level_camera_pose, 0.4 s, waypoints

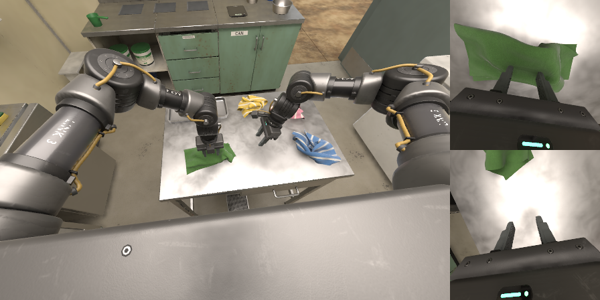R 162 608 407, -26 97 -3, -11 0 99, 45. L -64 651 355, -1 100 0, 99 1 14, 48. Base. Head -7 60. Camera 1535, 0 87 50, 100 0 0
R540652352474597497489500599045 L484663339499600500599501514048 B500500500 E500500

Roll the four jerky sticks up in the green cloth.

L484666339500600500599500514048
